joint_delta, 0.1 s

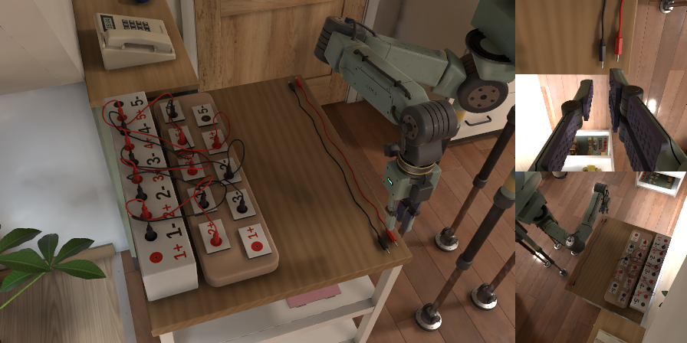R joints 22 104 -72 112 110 -96 3, 568 271 112, 0 8 -100, -100 -2 0, 18. Torso joints 619. Base. Camera 1041 749 920, -23 -62 -75, -95 30 4

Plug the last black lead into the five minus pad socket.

R515486493519488506499500
